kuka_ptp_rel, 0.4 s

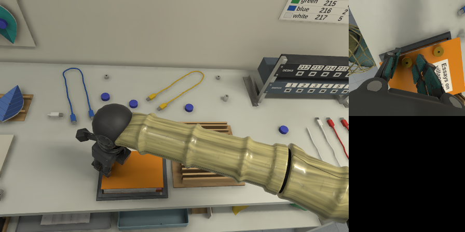R joints 92 12 79 119 84 69 11, 477 209 880, -2 20 -98, 99 12 0, 40. Torso joints 639. Camera 306 -67 1522, 53 29 -80, 60 -79 11

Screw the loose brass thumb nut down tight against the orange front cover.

PTP_REL {A1 2.60, A2 -4.96, A3 -1.83, A4 -3.36, A5 4.31, A6 6.65, A7 0.63}
